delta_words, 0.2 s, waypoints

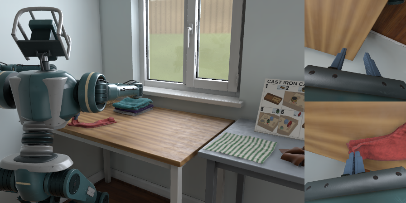R -467 483 1572, -38 91 16, 85 42 -33, 3. L -651 406 1654, -24 96 12, -44 1 -90, 47. Base. Camera 1291, 0 24 97, 100 1 0

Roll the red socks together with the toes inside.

R right 12 down 7 near 5 tipaway 5 tipleft 12 close 3 L down 1 B500500500
